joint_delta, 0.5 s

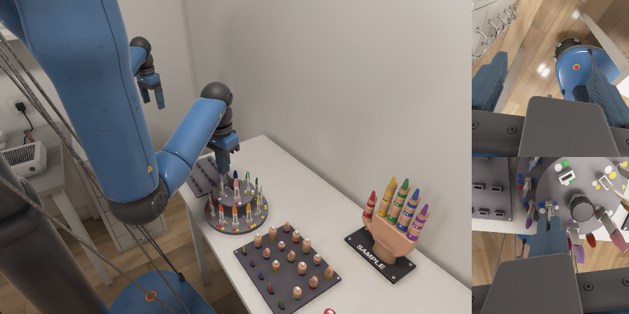R joints -22 -8 114 0 -106 21, 360 -101 144, 0 0 -100, 3 -100 0, 2. L joints 30 11 98 0 -109 -25, 444 425 173, 0 0 -100, 9 -100 0, 94. Torso joints 814. Base. Camera -40 -596 634, 55 60 -58, 71 -70 -5

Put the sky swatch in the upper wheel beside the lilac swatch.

R500498482500520500498 L500500500500500500501 B500500500
